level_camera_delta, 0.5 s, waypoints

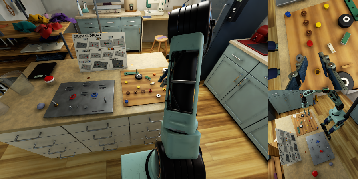R 190 515 530, -46 88 -7, -14 0 99, 36. Base. Camera 611, 0 74 67, 100 0 0

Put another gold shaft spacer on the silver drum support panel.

R535520507500501500499
